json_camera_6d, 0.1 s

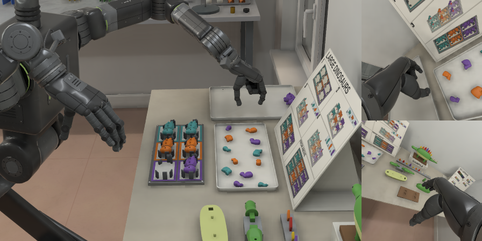R -172 32 1080, 4 89 46, 97 8 -24, 96, tips 15 -12 123, 21 106 124, 4 106 125, -13 107 122, -28 104 102. L 216 -60 1736, 4 88 47, -100 5 -1, 32, tips 15 -14 125, 15 -79 126, 6 -43 74, -10 -40 66, -22 -39 60. Base. Camera 827, -4 -89 -46
{"right": {"position": [-0.172, 0.032, 1.080], "rotation": [0.248, -0.453, 0.856, 0.968, 0.081, -0.238], "gripper": 0.096, "thumb": [0.015, -0.012, 0.123], "index": [0.021, 0.106, 0.124], "middle": [0.004, 0.106, 0.125], "ring": [-0.013, 0.107, 0.122], "little": [-0.028, 0.104, 0.102]}, "left": {"position": [0.216, -0.060, 1.736], "rotation": [0.034, 0.473, -0.880, -0.999, 0.053, -0.010], "gripper": 0.032, "thumb": [0.015, -0.014, 0.125], "index": [0.015, -0.079, 0.126], "middle": [0.006, -0.043, 0.074], "ring": [-0.010, -0.040, 0.066], "little": [-0.022, -0.039, 0.060]}, "base": [0.000, 0.000, 0.000]}

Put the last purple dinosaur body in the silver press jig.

{"right": {"position": [-0.172, 0.032, 1.080], "rotation": [0.248, -0.454, 0.856, 0.968, 0.081, -0.238], "gripper": 0.096, "thumb": [0.015, -0.012, 0.123], "index": [0.021, 0.106, 0.124], "middle": [0.004, 0.106, 0.125], "ring": [-0.013, 0.107, 0.122], "little": [-0.028, 0.104, 0.102]}, "left": {"position": [0.263, -0.077, 1.766], "rotation": [0.051, 0.470, -0.881, -0.997, 0.068, -0.022], "gripper": 0.032, "thumb": [0.015, -0.014, 0.124], "index": [0.015, -0.079, 0.126], "middle": [0.006, -0.043, 0.074], "ring": [-0.010, -0.040, 0.066], "little": [-0.021, -0.039, 0.060]}, "base": [0.000, 0.000, 0.000]}
